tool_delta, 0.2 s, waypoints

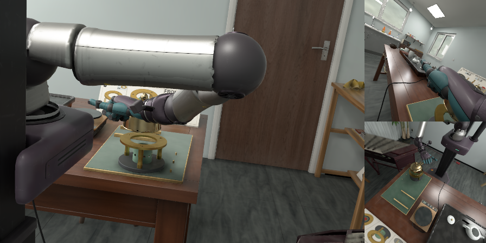R -165 348 1050, -56 80 21, -58 -56 60, 0, tips 65 95 79, 23 46 63, 5 46 67, -12 40 57, -28 44 72. Camera 1271, 3 28 96, 99 -11 0

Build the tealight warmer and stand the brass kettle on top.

R499488502499497499500t499501500i500501498m500502497r500501498l500502499
